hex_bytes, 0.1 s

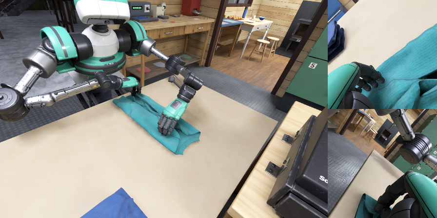R -119 494 780, 28 91 30, 63 -41 66, 0, tips 7 49 120, 20 49 123, 5 61 127, -13 52 122, -27 52 109. L 66 506 542, 0 100 -1, 70 1 72, 74, tips 15 -3 125, 22 -92 125, 4 -92 125, -13 -92 122, -27 -91 109. Base. Camera 1331, 6 61 79, 100 -9 0

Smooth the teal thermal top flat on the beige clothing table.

7FB809809800800800FFF8008008008008008008008008008008008008008008008008008008008008002A2800800800800800800800800800800800800800800800800800800
